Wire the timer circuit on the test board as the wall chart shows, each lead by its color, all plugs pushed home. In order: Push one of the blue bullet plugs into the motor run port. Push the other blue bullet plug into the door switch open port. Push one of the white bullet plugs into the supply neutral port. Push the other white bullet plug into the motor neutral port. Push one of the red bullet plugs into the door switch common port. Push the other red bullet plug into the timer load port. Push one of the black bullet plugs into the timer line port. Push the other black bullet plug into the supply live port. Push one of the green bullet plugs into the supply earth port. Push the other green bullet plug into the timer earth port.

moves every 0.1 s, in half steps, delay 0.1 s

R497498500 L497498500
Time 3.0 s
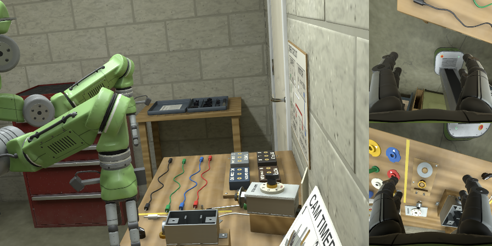C514 R461603443500600500488500599126t518426647i518574647m482574647r482426647e393562473 L443603619500600500512500401126t518574647i518426647m482426647r482574647e376564589

R497494500 L497494500
R497482500e500484500 L498482499e502484501
R498470499e500472500 L498470499e502472501
R498470499e500470500 L497470500e500470500
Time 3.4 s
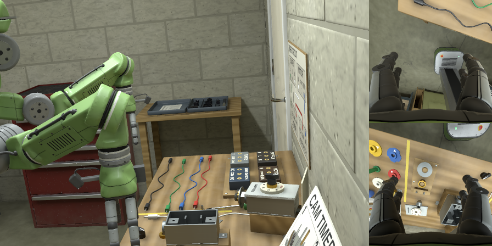C514 R461599443500600500488500599126t518426647i518574647m482574647r482426647e393559473 L443599618500600500512500401126t518574647i518426647m482426647r482574647e376561589

R497484500 L497484500
hold
hold
hold
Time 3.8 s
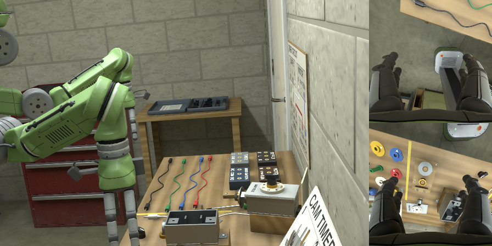C514 R461598443500600500488500599126t518426647i518574647m482574647r482426647e393557473 L443598618500600500512500401126t518574647i518426647m482426647r482574647e376559589

hold
hold
L497498500 B502504498
B507512493
B514523486
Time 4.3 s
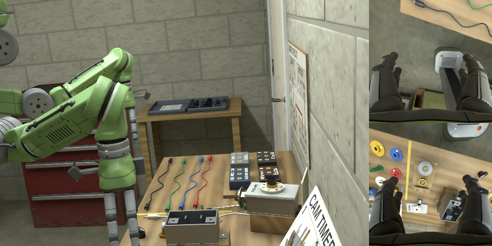C514 R461598443500600500488500599126t518426647i518574647m482574647r482426647e393557473 L443597618500600500512500401126t518574647i518426647m482426647r482574647e376559590

B520533481
B525542476
B529549472
B533554469
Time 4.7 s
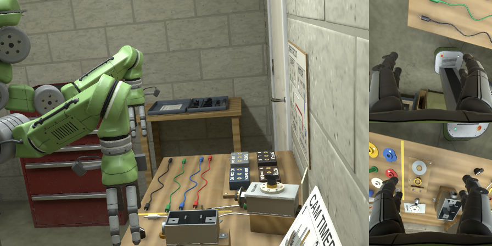C514 R462598452500600500494500600126t518426647i518574647m482574647r482426647e398557489 L455597628500600500506500400126t518574647i518426647m482426647r482574647e389559606

B535557467
B535557466
B534556467
B533553469
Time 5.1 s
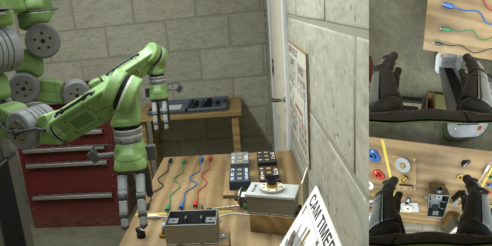C514 R466598466500600500504500600126t518426647i518574647m482574647r482426647e406557509 L477598643500600500496500400126t518574647i518426647m482426647r482574647e408559627

B530549472
B525542476
B520533481
B514524486
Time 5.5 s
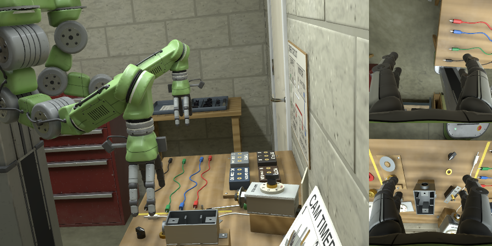C514 R471597479500600500512500599126t518426647i518574647m482574647r482426647e413557524 L496598654499600500488500401126t518574647i518426647m482426647r482574647e424559641

B508514492
hold
hold
hold
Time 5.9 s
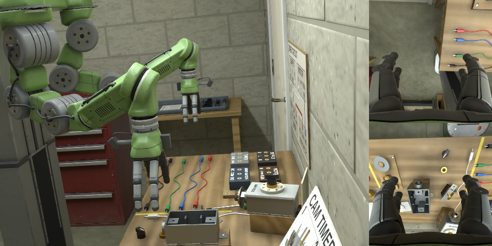C514 R472597481500600500514500599126t518426647i518574647m482574647r482426647e414557527 L500598655500600500486500401126t518574647i518426647m482426647r482574647e427559644

hold
hold
hold
hold
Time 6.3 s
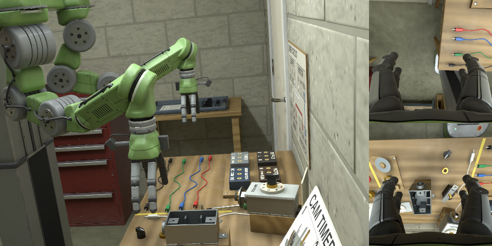C514 R472598480500600500514500599126t518426647i518574647m482574647r482426647e415557527 L500597655500600500486500401126t518574647i518426647m482426647r482574647e427559644

hold
hold
hold
R499502512500490500500t500502500i500498500m500498500r500502500 L497498500500528500500t500498500i500502500m500502500r500498500
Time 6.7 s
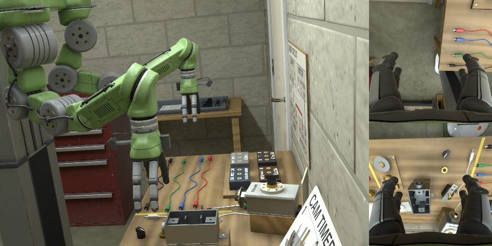C514 R472598480500600500514500599126t518426647i518574647m482574647r482426647e415557527 L500598655500600500486500401126t518574647i518426647m482426647r482574647e427559644

R504506525499480502500t500508500i500492500m500492500r500508500e498512509 L499500502500556500500t500492500i500508500m500508500r500492500e503502500
R506508532499474502500t500512500i500488500m500488500r500512500 L499500502500580500500t500488500i500512500m500512500r500488500
R505506531499474502500t500511500i500489500m500489500r500511500 L499500502500594500500t500489500i500511500m500511500r500489500
R503506530500476500500t500508499i500489499m500489499r500511499 L499498502500604500500t500491500i500511500m500511500r500489500
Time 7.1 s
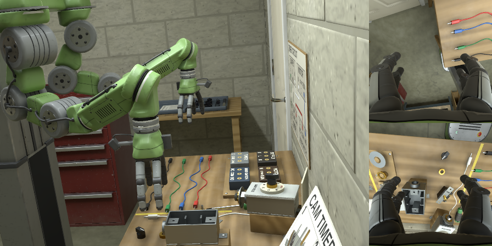C514 R473599485499600499499501600112t518436647i518564647m482564647r482436647e414559529 L500598655500600500445500416113t518564647i518436647m482436647r482564647e428560644

R504508528500476500500t500506500i500489500m500489500r500511500 L497500500499608502500t500494500i500511500m500511500r500489500
R506508529499474502500t500505500i500489500m500489500r500511500 L497498500499612502500t500496500i500511500m500511500r500489500
R506506529499474502500t500506500i500488500m500488500r500512500 L497498500500612500500t500495500i500511500m500511500r500489500e502502501
R505508531499476502500t500507500i500489500m500489500r500511500 L497500500500612500500t500493500i500511500m500511500r500489500
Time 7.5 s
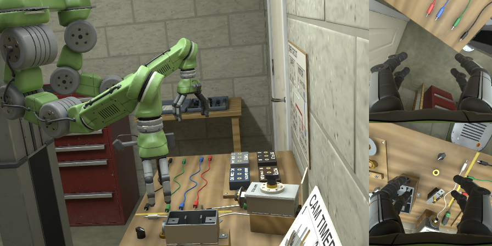C514 R474601491498600498481502598092t518444647i518551647m482551647r482449647e412559532 L500597655499600500402499481092t518557647i518448647m482448647r482552647e429562644

R504508528500476500500t500508500i500489500m500489500r500511500e498514509 L498500499500612500500t500492500i500511500m500511500r500489500e500496500
R504508528500476500500t500509500i500488500m500488500r500512500e500516507 L499500502500612500500t500492500i500512500m500512500r500488500e500494500
R506508529499476502500t500509500i500488500m500488500r500512500 L497498500500612500500t500491500i500512500m500512500r500488500
R505508531499474502500t500509500i500488500m500488500r500512500 L497498500500614500500t500491500i500512500m500512500r500488500e502500501
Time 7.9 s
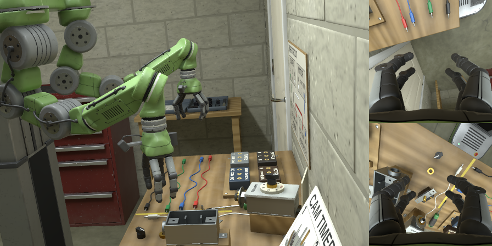C514 R476603497498600497464502593069t518454647i518538647m482538647r482462647e412561534 L500598655500600500419500558070t518547647i518461647m482461647r482539647e428562644

R506506529500474500500t500508500i500488500m500488500r500512500 L498500499499614502500t500491500i500512500m500512500r500488500
R506506529500476500500t500511500i500488500m500488500r500512500e501510506 L499500502499612502500t500490500i500512500m500512500r500488500e503496500
R506508529500476503500t500512500i500487500m500487500r500513500e502514507 L499500502500612500500t500488500i500513500m500513500r500487500e502494501
R506508529499476502500t500512500i500494500m500494500r500506500 L497498500500612500500t500488500i500507500m500507500r500493500
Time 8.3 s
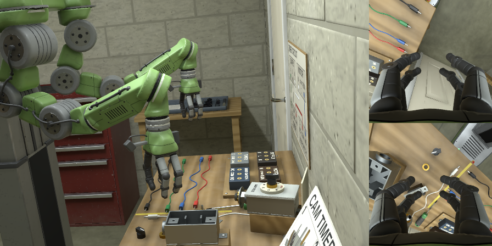C514 R477604503498600496449502586047t518463647i518526647m482526647r482474647e411562536 L500598655499600500477500597048t518537647i518473647m482473647r482527647e429562644

R506508529500474500500t500512500i500494500m500494500r500506500 L498498499500612500500t500487500i500506500m500506500r500494500e500504500
R506508529500474500500t500512500 L498500499500612500500t500487500i500504500m500504500r500496500
R506506529499476502500t500502499i500494498m500494498r500506498 L497498500500610500500t500497499i500506498m500506498r500494498e502502501
R506506532499476502500t500505498i500488496m500488496r500512496 L497498500500598500500t500494498i500513496m500513496r500487496e499498502
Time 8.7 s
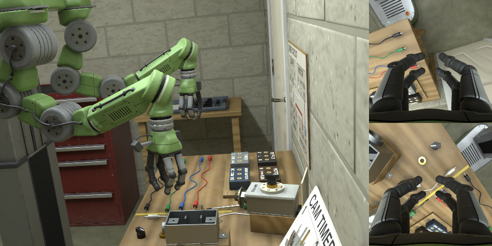C514 R479606509497600495432502574021t518480647i518517647m482517647r482483647e411563538 L500598655499600500563500577021t518520647i518482647m482482647r482518647e429562644

R507508530500476500500t500503500i500499500m500499500r500501500 L498500499498580499500t500498499i500502499m500502499r500498499
R506508529500474500500t500506499i500495499m500495499r500504499 L501508486500560500500t500492498i500506498m500506498r500494498e501508498
R507508530499474502500t500509498i500491497m500491497r500509497 L505516469500546500500t500500501i500494502m500494502r500506502e500506493
R507508530499476502500t500499501i500503501m500503501r500497501 L507526450500538500500t500500501i500499501m500499501r500501501e500508490
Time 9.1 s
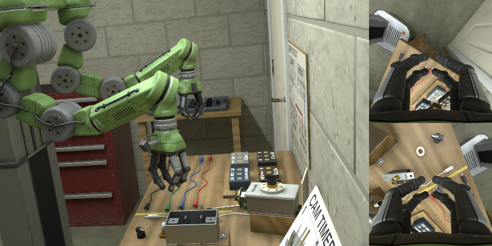C514 R481608516497600494420502560011t518484646i518511645m482511645r482488645e410564539 L500599653499600500594501534010t518515645i518489645m482489645r482511645e429563643

R507508530500476500500t500498501i500507502m500507502r500494502 L510532440500538500500i500495502m500495502r500505502e498510486
R507506530502476501500 L512536434498538499500i500497501m500497501r500503501e501510486
R507506530500474500500 L512536434498538499500e504510485
R507506530499474502500e500502503 L510532440498536499500e505518486
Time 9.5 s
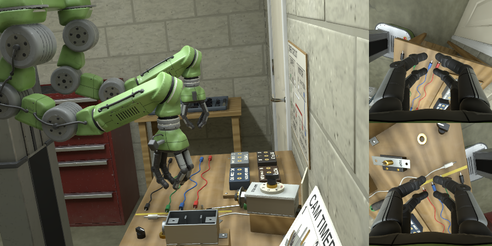C514 R483610522497600493411501545016t518484646i518515646m482515646r482485646e411564540 L503606640499600500600501506016t518517646i518485646m482485646r482515646e429565640

R507508530499476502500 L508526449498534499500
R507506528500478500500 L504520461498530499500
R505506526500480500500 L503514472500526500500
R503504517500486500500 L501508486
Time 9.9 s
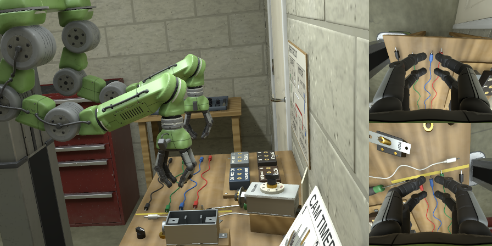C514 R485611528498600492404500528017t518483646i518516647m482516647r482484647e411565541 L504611630499600500598501482016t518517646i518484646m482484646r482516646e431568638

hold
L497498500498500499500
hold
hold
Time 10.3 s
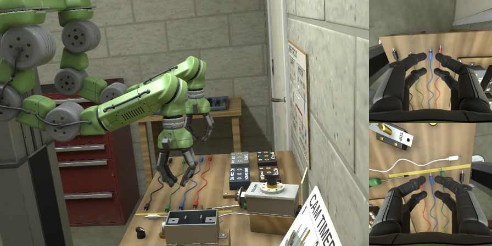C514 R485612530498600491403500524017t518483646i518516647m482516647r482484647e411565542 L505612629499600500598501479016t518517646i518484646m482484646r482516646e431569638

hold
R497498500
L497498500
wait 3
R497500500 L497502498515500496500
L496506492530502493500
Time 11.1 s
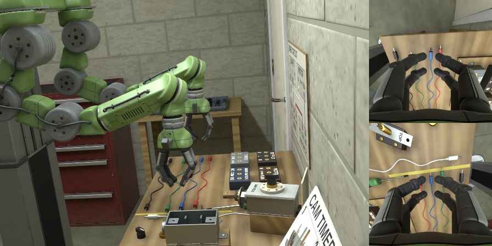C514 R485612530498600492403500524017t518483646i518516647m482516647r482484647e411565542 L505612629499600500598501479016t518517646i518484646m482484646r482516646e431569638

L496508489536502492500
L496508489536500492500
R497498500 L497508490537500490500
L496508492537500490500
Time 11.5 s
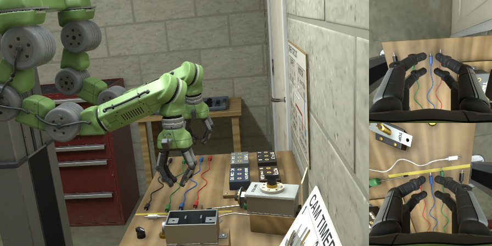C514 R485612530498600492403500524017t518483646i518516647m482516647r482484647e411565542 L504614628506596526598500478016t518517646i518484646m482484646r482516646e429572634

L494510491536500492500
L496510489536500492500
L496512489536500492500
L496512489536500492500
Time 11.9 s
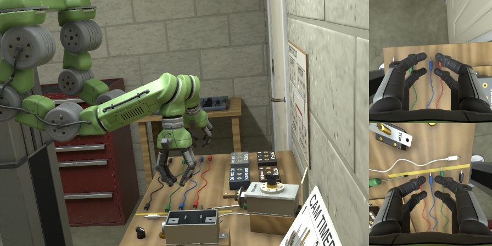C514 R485612530498600492403500524017t518483646i518516647m482516647r482484647e411565542 L504616627511585551598500478016t518517646i518484646m482484646r482516646e429574629

L496512489536500492500
L496512489536500492500
L494514491536500492500
L494516491536500492500
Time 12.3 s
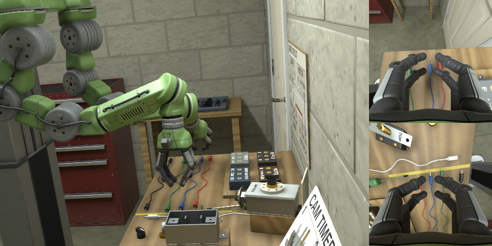C514 R485612530498600492403500524017t518483646i518516647m482516647r482484647e411565542 L504618625516568572598500478016t518517646i518484646m482484646r482516646e431576624

L496520489536502492500
L496522489536502492500
L494524491536500492500
L496520492532500491500
